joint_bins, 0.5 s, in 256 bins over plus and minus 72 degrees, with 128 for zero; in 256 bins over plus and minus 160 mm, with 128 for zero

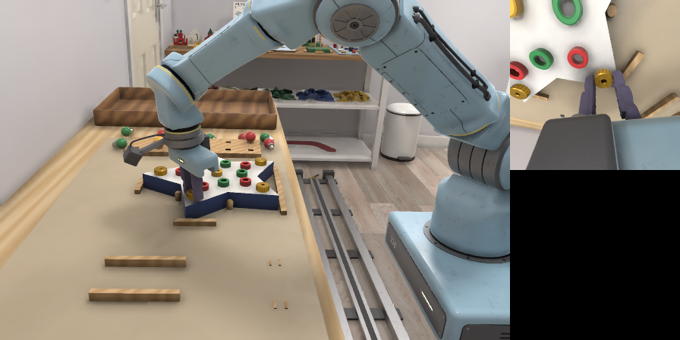R joints -30 50 -53 97 20 70 89, 582 -35 824, -8 -6 -99, -58 81 0, 23. Torso joints 409. Base. Camera 497 737 1181, -4 -92 -38, -100 3 3

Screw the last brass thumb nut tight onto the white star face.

121 141 103 132 147 154 204 1 128 128 128 128
